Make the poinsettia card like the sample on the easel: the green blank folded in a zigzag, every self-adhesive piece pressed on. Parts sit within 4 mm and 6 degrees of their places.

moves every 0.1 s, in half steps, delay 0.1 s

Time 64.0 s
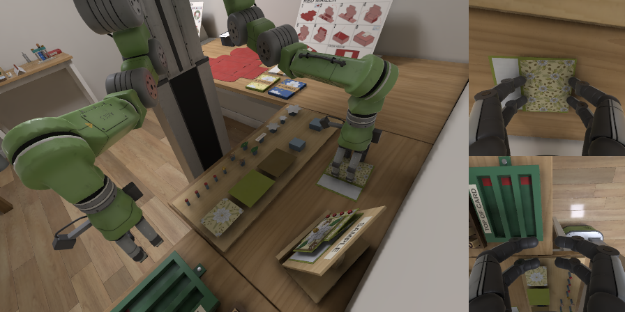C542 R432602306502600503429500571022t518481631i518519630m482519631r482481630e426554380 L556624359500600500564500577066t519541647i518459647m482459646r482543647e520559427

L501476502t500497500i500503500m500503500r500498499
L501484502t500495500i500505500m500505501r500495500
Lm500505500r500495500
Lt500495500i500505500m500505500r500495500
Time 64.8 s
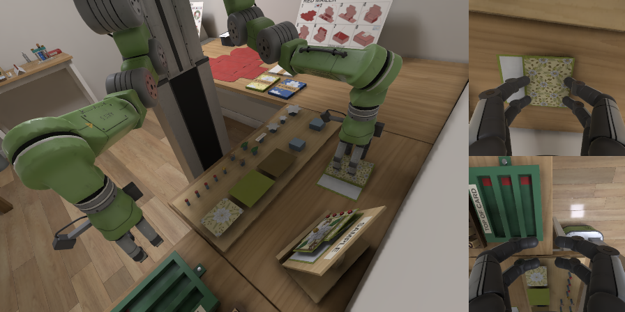C542 R432602306502600503429500571022t518481631i518519630m482519631r482481630e426554380 L556619359500600500564500577052t519534647i518466647m482466647r482535647e520557427

L500522504500500500500i500499500m500499500
L500526504
L502522504
L502520504i500499500
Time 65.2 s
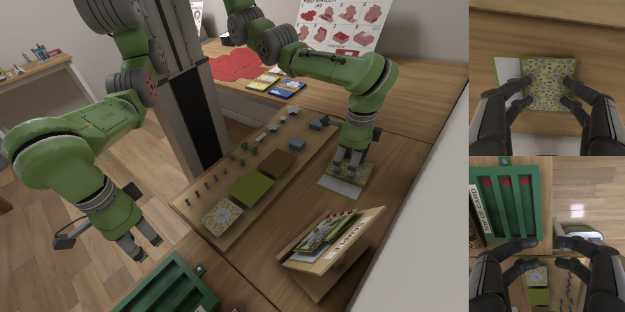C542 R432602306502600503429500571022t518481631i518519630m482519631r482481630e426554380 L556624359500600500564500577048t519533647i518468647m482468646r482532647e520559427

L500520504r500501500
L500520504
hold
Lr500501501
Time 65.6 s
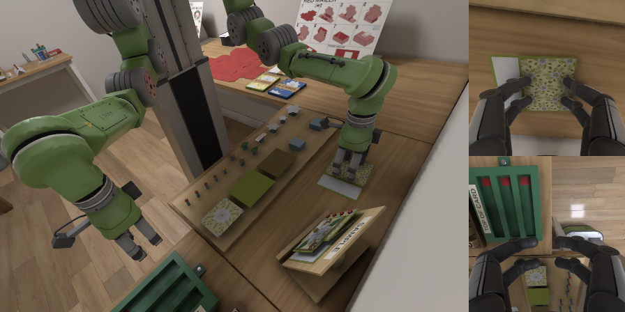C542 R432602307503600502429500571022t518481631i518519630m482519631r482481630e426554380 L557624359501600499564500577049t519533646i518468646m482468646r482533646e520559427

Lm500499501
hold
L498510505i500498501
L498498505t500503500i500495501m500495501r500504501
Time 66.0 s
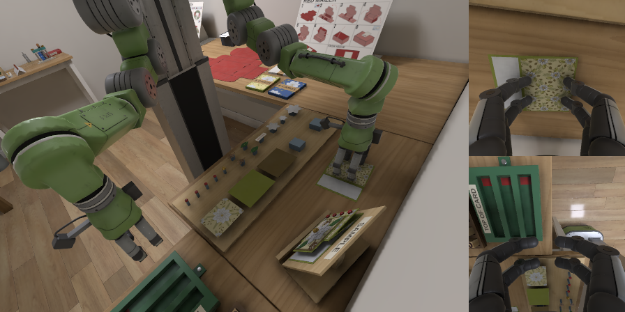C542 R432602306503600502429500571022t518481631i518519630m482519631r482481630e426554380 L557624359501600499564500577049t519533646i518468646m482468646r482533646e520559427

L498480505t500510500i500488501m500488501r500512501
L491460505500496500500t500514500i500481500m500480500r500519500
L459454498500476500500t500517500i500482500m500481499r500519499
L425464493500454500500t500512500m500488499r500512499
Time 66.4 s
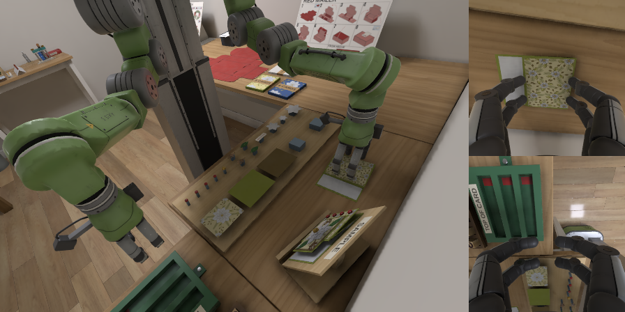C542 R433602306502600503429500570022t518481631i518519630m482519631r482481630e426554380 L555619359500600500561500579073t519544647i518455647m482454647r482545647e519558428

L404476488500442500500i500495500
L399486486500438500500m500499500
L401490485501436502500
L402490487499436503500
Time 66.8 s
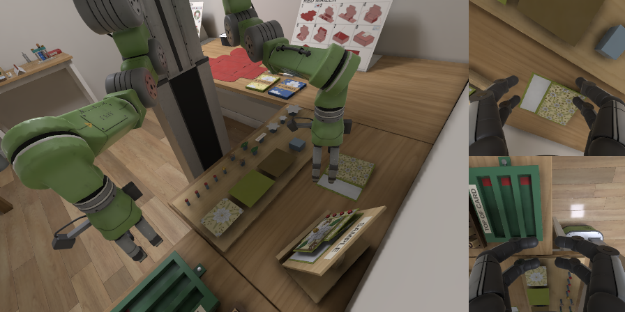C542 R432602306503600503429500571022t518481631i518519630m482519631r482481630e425554380 L535615356501600500523500597090t519553647i518447647m482446647r482554646e511555429

L402488487499438503500
L400488488500438500500e462486495
L399486486500436500500e462490492
Re499502498 L399488486499436503500e463484489
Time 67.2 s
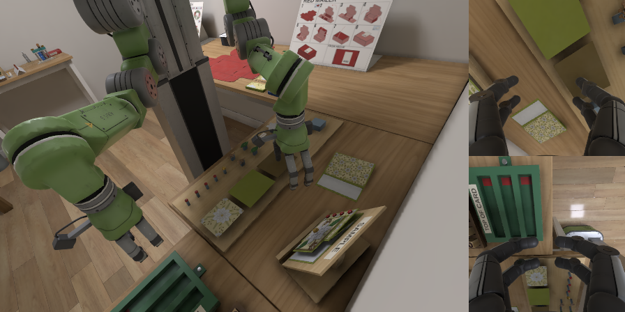C542 R432602306502600503429500571022t518481631i518519630m482519631r482481630e426554380 L513612352501600500476500597090t519553647i518447647m482446647r482554646e502552429

L402488487499438503500e465488489
L409488488498442501500e466494486
L428492491500454500500e474496488
L451492496499468503500e481496489
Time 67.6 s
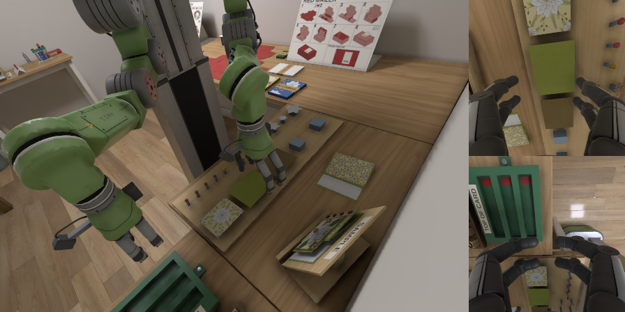C542 R432602306502600503429500570022t518481631i518519630m482519631r482481630e426554380 L493610349501600500437501578090t519553647i518447647m482446647r482554646e494550427

L475496499499484503500
hold
hold
L502500504500500500500
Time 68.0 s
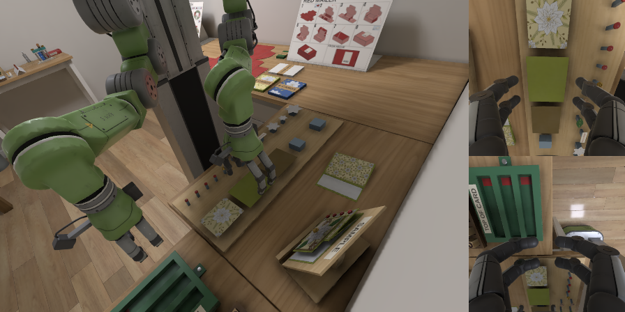C542 R432602306502600503429500570022t518481631i518519630m482519631r482481630e426554380 L488610348500600500429500570090t519553647i518447647m482446647r482554646e491549426

hold
L499500503
L499510503
L502524504
L502534504
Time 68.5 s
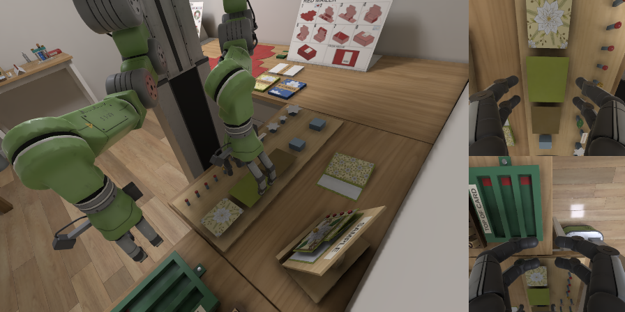C542 R432602306502600503429500571022t518481631i518519630m482519631r482481630e426554380 L488611348500600500429500570090t519553647i518447647m482446647r482554646e491550426

L502536504
L502530504
L500524504
L499514503
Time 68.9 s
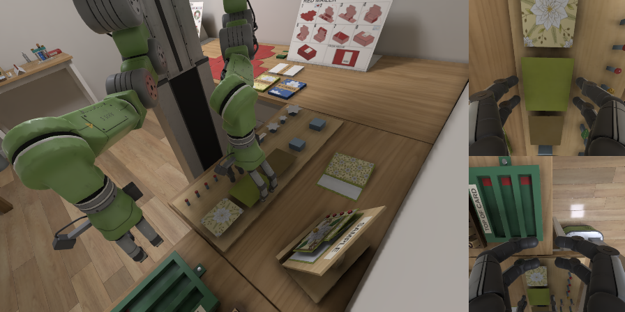C542 R432602306502600503429500571022t518481631i518519630m482519631r482481630e426554380 L488618349500600500429500570090t519553647i518447647m482446647r482554646e492553426

hold
hold
Lt500496500i500502500m500503500r500497500
Lt500494500i500504500m500505500r500495500
Lt500495500m500505500r500495500
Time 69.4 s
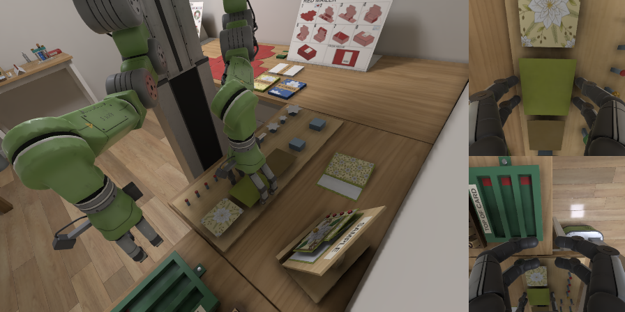C542 R432602306502600503429500571022t518481631i518519630m482519631r482481630e426554380 L488620349500600500429500570088t519551647i518447647m482448647r482553646e492554426

Li500504500m500504500r500496500
Lt500502500i500501500
hold
Lt499500500i500502500m500503500r500497500
Lt500498500r500496500
Lt500498500m500503500
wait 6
L501498502t500498500i500503500m500504500r500495500
L503498501m500505500
hold
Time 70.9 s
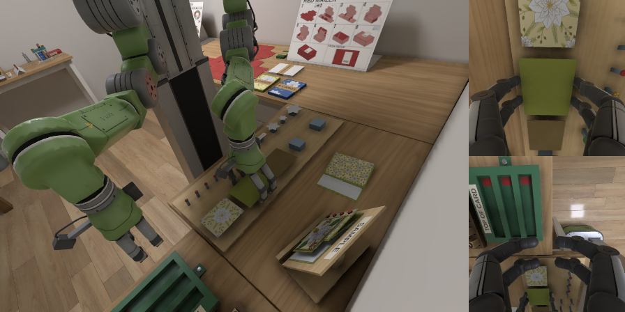C542 R432602306502600503429500571022t518481631i518519630m482519631r482481630e426554380 L488620349500600500429500570081t518549647i518452647m482452646r482548646e492554426

L504498500m500504500
Lm500503500
L504498498
L504496498
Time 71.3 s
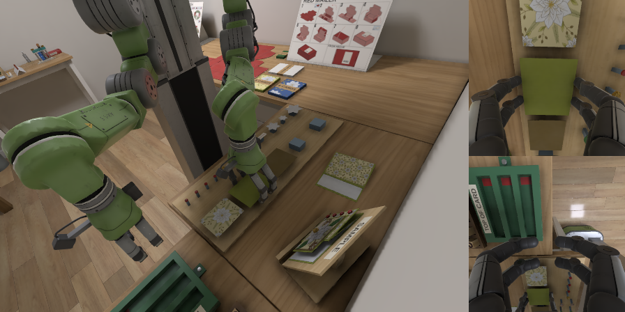C542 R432602306503600502429500571022t518481631i518519630m482519631r482481630e426554380 L488620348500600500429500570081t518550647i518453647m482453646r482549646e492554426

L505496497
hold
hold
hold
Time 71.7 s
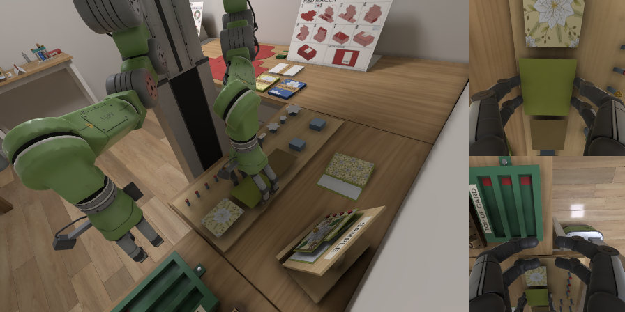C542 R433602306502600503429500570022t518481631i518519630m482519631r482481630e426554380 L489620348500600500429500570080t518549647i518452647m482452646r482548646e492553425

L498496505
L500490504t500499500i500501500r500496500
L504474503m500503500
L513462504m500502500
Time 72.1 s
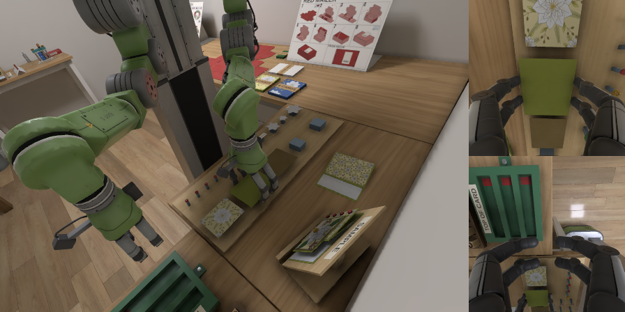C542 R432602306502600503429500571022t518481631i518519630m482519631r482481630e426554380 L489618348500600500429500570081t518549647i518452647m482452646r482548646e492553425

L549468509500498500500i500501500
L586484515r500497500
L606494518500496500500
L611498520500496500500i500501500
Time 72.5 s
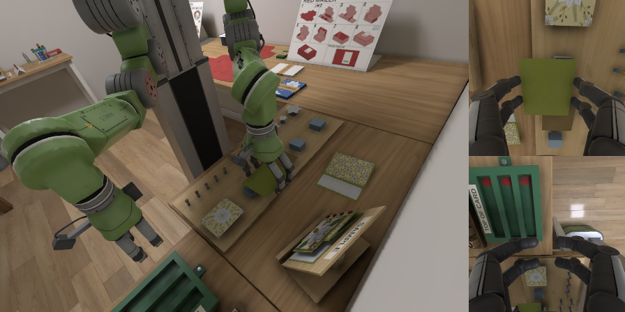C542 R432602306503600503429500571022t518481631i518519630m482519631r482481630e426554380 L502613350500600500428500570081t518549647i518452647m482452646r482548646e496551427

L612500517500496500500
L610502518500496500500
L610500518500496500500
L610500518499496498500
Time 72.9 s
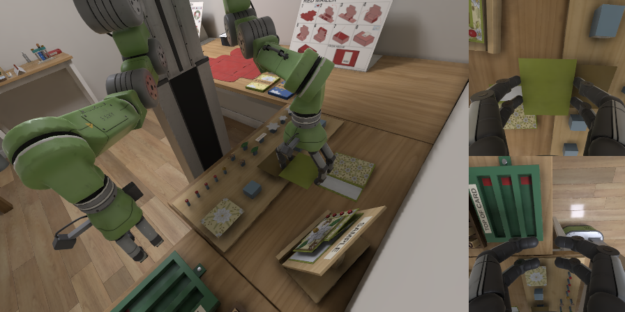C542 R433602306503600503429500571022t518481631i518519630m482519631r482481630e426554380 L526614353499600500426499567081t518549647i518452647m482452646r482548646e506551428

L610500518499496498500
Re501498497 L603500517499496498500e546502490
L583498514
L557500511499498498500
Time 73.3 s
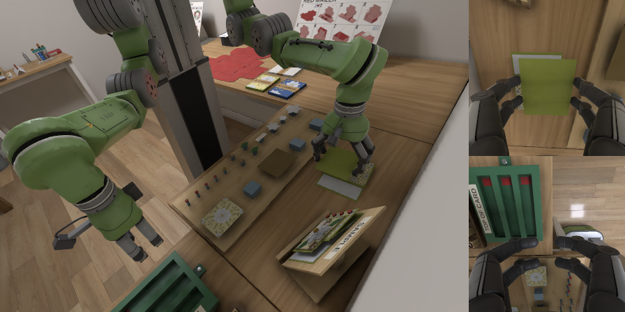C542 R433602306503600503429500571022t518481631i518519630m482519631r482481630e426554380 L549614356499600500424499565081t518549647i518451647m482452646r482548646e516551427

L528498506
hold
hold
hold
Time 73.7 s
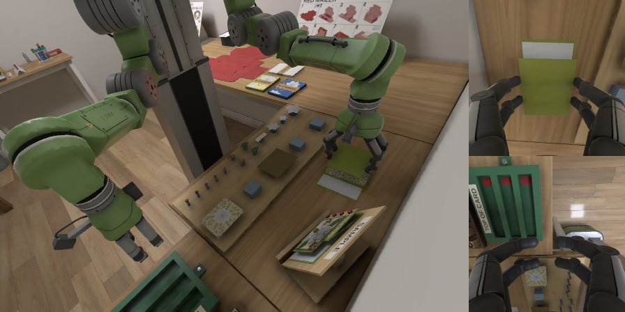C542 R432602306502600503429500571022t518481631i518519630m482519631r482481630e425554380 L555614357500600500424500565081t518549647i518451647m482452646r482548646e520551426

hold
hold
L496514497
L489530492
L488534490
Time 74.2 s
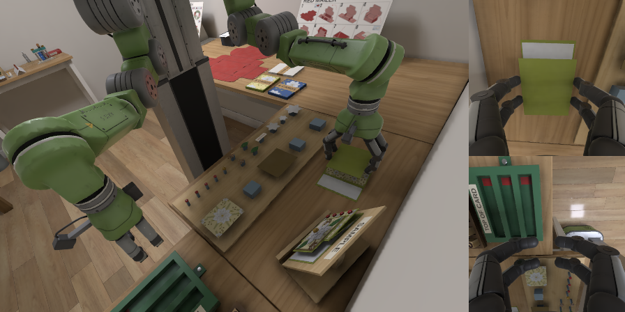C542 R433602306502600503429500571022t518481631i518519630m482519631r482481630e426554380 L554615356500600500424500565081t518549647i518451647m482452646r482548646e519551426

L491532491500500500500
L496528496
L498522501t500499500i500501500m500502500r500498500
L500510504t500499500i500501500m500501500r500499500
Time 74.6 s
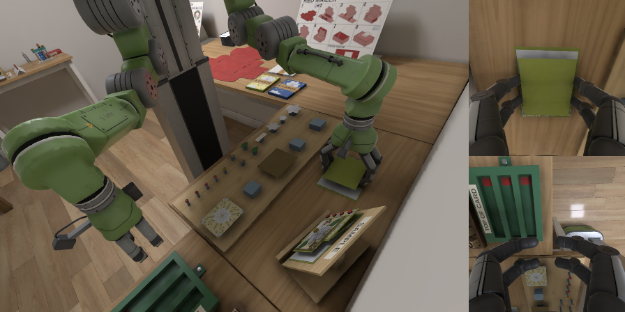C542 R432602306502600503429500571022t518481631i518519630m482519631r482481630e426554380 L552623354500600500424500565081t518549647i518451647m482452646r482548646e519553424

Lt500501500i500499500m500499500r500501500
Lt500502500i500498500r500501500
Lt500503500i500497500m500498500r500502500
Lt500503500i500497500m500497500r500503500
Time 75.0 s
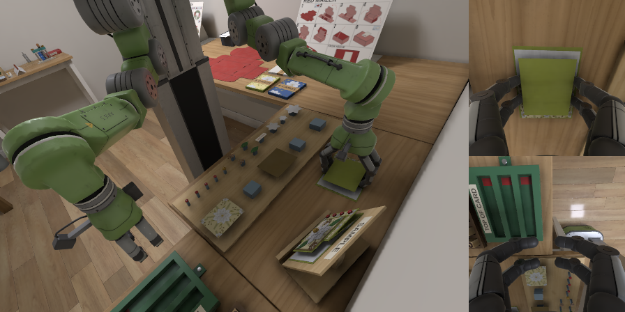C542 R432602306502600502429500571022t518481631i518519630m482519631r482481630e425554380 L552624354500600500424500565083t518549647i518451647m482451646r482549646e519554424

Lt500502500i500498500
hold
hold
hold
L499488503
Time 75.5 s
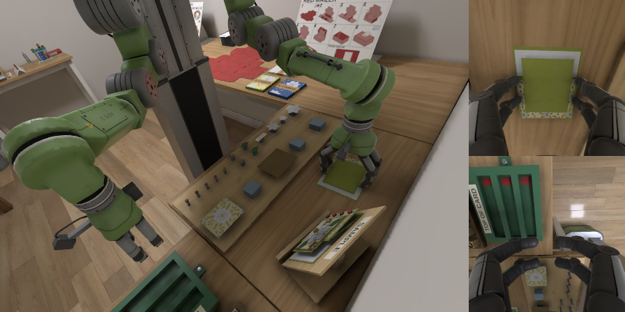C542 R432602306502600503429500571022t518481631i518519630m482519631r482481630e425554380 L552624354500600500424500565088t518552647i518448647m482448646r482552646e519554424

L499480503t500495500i500502500m500504500r500496500
L499484503t500490500i500508500m500509500r500491500
Lt500487500i500512500m500513500r500487500
Li500512500m500513500r500487500
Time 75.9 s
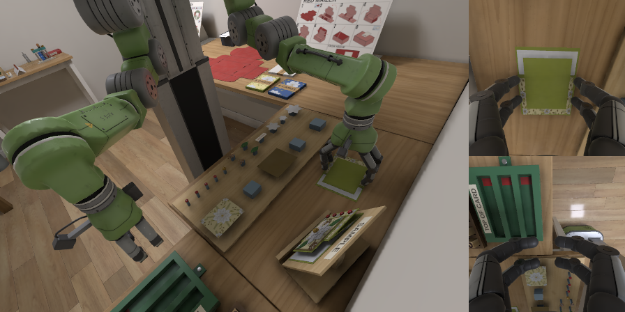C542 R432602306502600503429500571022t518481631i518519630m482519631r482481630e425554380 L552621354500600500424500565081t518548647i518450647m482451646r482549646e519553424

L501500502i500505500m500505500r500494500
Lt500497500i500505500m500504500r500495500
Lt500499500m500503500
Lr500497500
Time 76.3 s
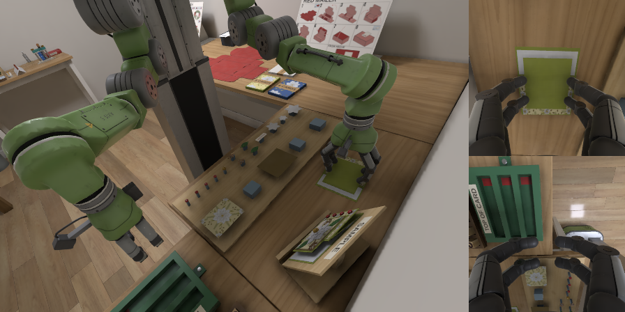C542 R432602306502600503429500571022t518481631i518519630m482519631r482481630e425554380 L552622354500600500424500565062t518539647i518460647m482462646r482538646e519553424

Lt500499500i500501500m500501500r500499500
Lt500498500i500502500m500502500r500498500
Lm500500501r500500501
Li500501500
Lm500499500r500501500
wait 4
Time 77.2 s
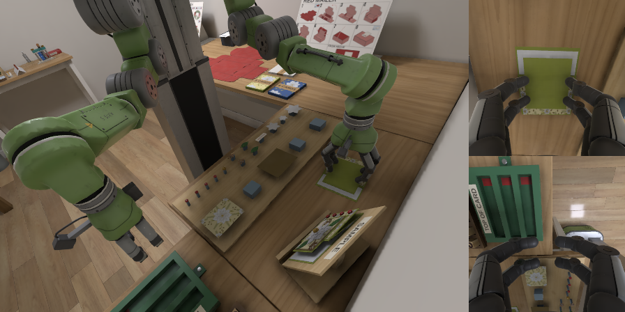C542 R432602306502600503429500571022t518481631i518519630m482519631r482481630e425554380 L552622354500600500424500565056t518536647i518464647m482464647r482536646e519553424

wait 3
L499500503
L499508503
L499514503
L501516502
L501514502
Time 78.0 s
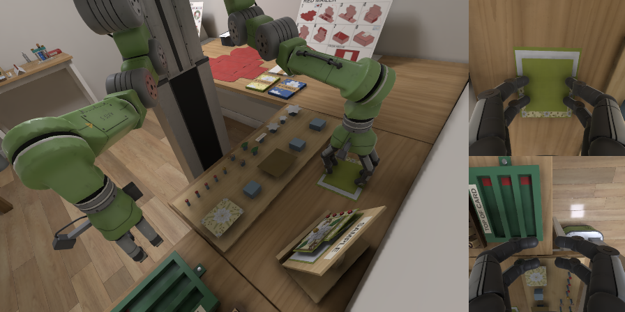C542 R432602306502600503429500571022t518481631i518519630m482519631r482481630e426554380 L552624354500600500424500565056t518536647i518464647m482464647r482536646e519554424

L499514503
L497520504
Lr500498501
L498520505
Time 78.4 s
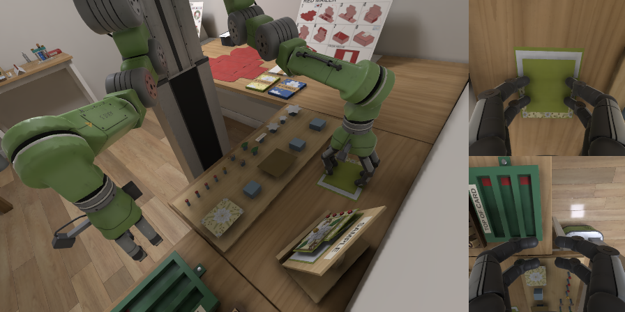C542 R432601307503600502429500571022t518481631i518519630m482519631r482481630e426554380 L553624354500600499424501565055t518536647i518465646m482464646r482537646e519554423

hold
Lr500497501
L498518505i500498501m500499501
L498510505r500497502
L498498505t500503500i500494501m500496501r500500502
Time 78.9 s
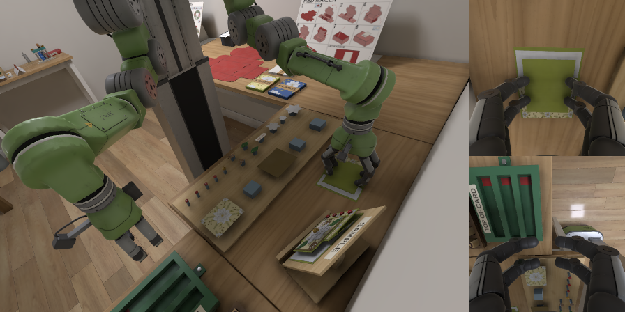C542 R432602306503600502429500571022t518481631i518519630m482519631r482481630e426554380 L553624354500600500424500565055t518536647i518465646m482464646r482537646e519554423

L496480506t500509500i500488500m500489501r500507501
L490462507t500514500i500483499m500485500r500515500
L463454515t500511500i500489499m500489499r500513499
L430460526500504500500i500495500m500494499r500508499
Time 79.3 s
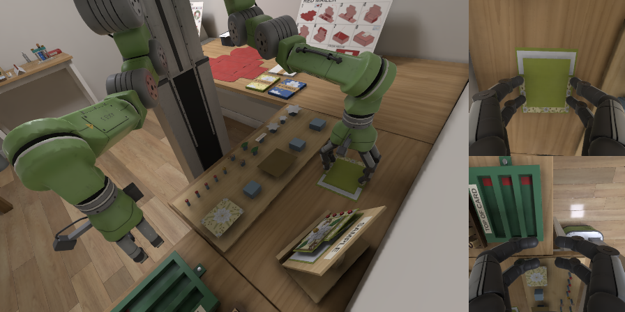C542 R433602306502600503429500571022t518481631i518519630m482519631r482481630e426554380 L551619354500600500424500565078t518546647i518452647m482453647r482545648e519553424

L410472534
L404480537500504500500e453512544
L406484536503506501500e455512543
L405484534503506501500
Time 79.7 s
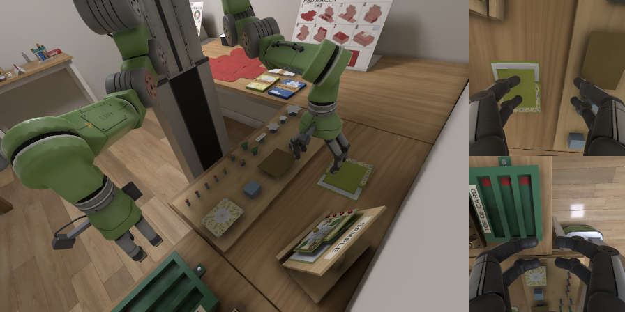C542 R432602306503600503429500571022t518481631i518519630m482519631r482481630e425554380 L532613361501600499426501567084t518550647i518450647m482450647r482550647e509554434

L407484534501504502500
L412486534501504502500e467510537
Re499502498 L430488526501504502500e477520525
L452492520e487516513
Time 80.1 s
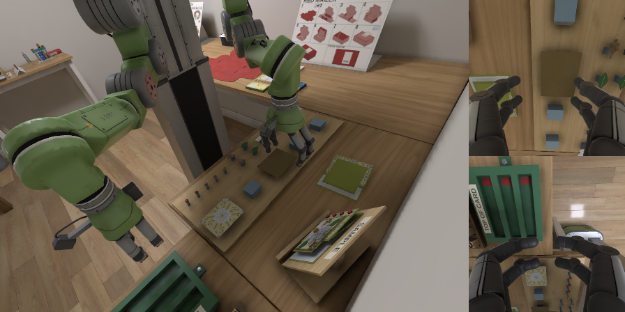C542 R432602306502600503429500570022t518481631i518519630m482519631r482481630e426554380 L513610368501600499428501570084t518550647i518450647m482450646r482550647e500555443

L476496510501502502500e493506504
Le499502498
hold
hold
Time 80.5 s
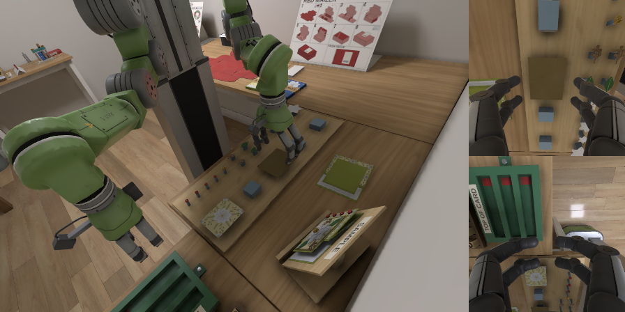C542 R432602306502600503429500570022t518481631i518519630m482519631r482481630e426554380 L509609369500600500429500570084t518550647i518450647m482450646r482550647e498558445

L499512503
L499526503
L499534503
L499536503
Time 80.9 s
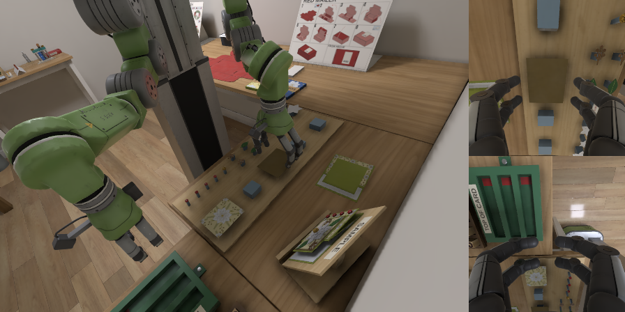C542 R432602306502600502429500571022t518481631i518519630m482519631r482481630e426554380 L509613369500600500429500570084t518550647i518450647m482450646r482550647e498559445

L499532503
L499524503
L499514503
hold
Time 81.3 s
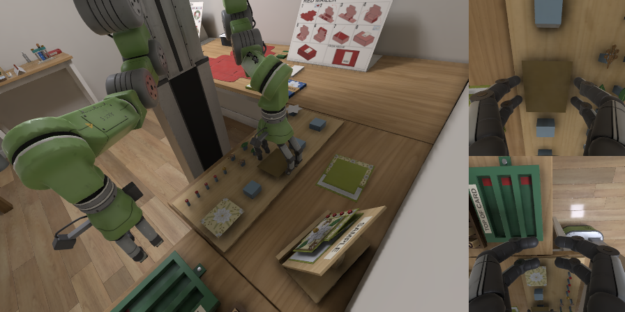C542 R432602306502600503429500571022t518481631i518519630m482519631r482481630e426554380 L508620369500600500429500570084t518550647i518450647m482450646r482550647e498562446

L501500502500500500500
L501498502
Lt500494500i500505500m500505500r500495500
hold
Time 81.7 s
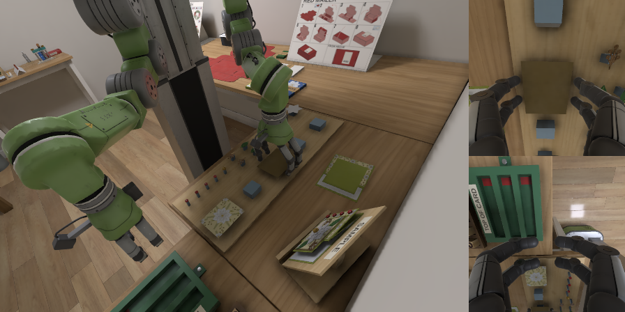C542 R432602306502600503429500571022t518481631i518519630m482519631r482481630e426554380 L508620369500600500429500570084t518550647i518450647m482450646r482550647e498562446

Lm500505500r500495500
Lt500501500
Lt500501500m500502500
Li500502500r500499500
Lt500499500i500503500m500503500r500498500
Lm500503500
hold
Lt500499500r500498500
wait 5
L501498502t500499500i500503500m500504500r500497500
L503498501t500498500i500504500r500496500
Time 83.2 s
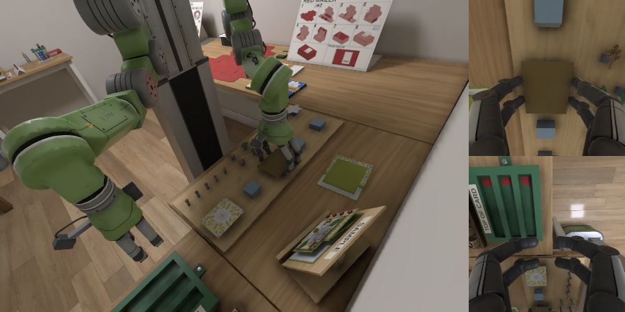C542 R432602306502600503429500571022t518481631i518519630m482519631r482481630e426554380 L509620369500600500429500570074t518545647i518455647m482455646r482545647e498562446

hold
L502498499
L504498498
Li500502500
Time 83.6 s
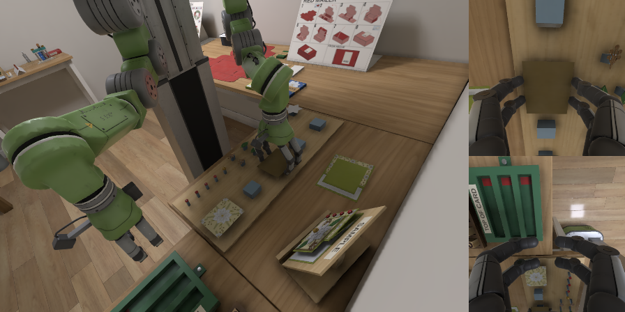C542 R432602306503600502429500571022t518481631i518519630m482519631r482481630e426554380 L509620369500600500429500570073t518546647i518456647m482456647r482546647e498562445

L504498500
L503500501
hold
hold
